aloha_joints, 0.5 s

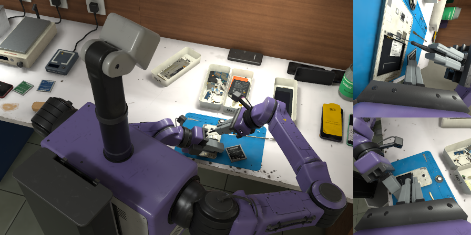R joints 72 44 98 97 96 71 -81, 482 -34 75, -16 69 -71, 98 22 0, 7. L joints 17 31 125 123 1 52 91, 442 -57 33, 57 -67 -47, 23 -42 88, 0. Torso joints 613. Base. Camera -346 -445 1165, 54 39 -75, 58 -81 0
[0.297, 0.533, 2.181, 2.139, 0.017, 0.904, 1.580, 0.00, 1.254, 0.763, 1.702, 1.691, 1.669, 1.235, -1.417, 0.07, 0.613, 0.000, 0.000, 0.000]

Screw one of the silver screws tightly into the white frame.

[0.297, 0.534, 2.181, 2.139, 0.018, 0.904, 1.580, 0.00, 1.248, 0.761, 1.700, 1.689, 1.667, 1.228, -1.416, 0.00, 0.613, 0.000, 0.000, -0.001]
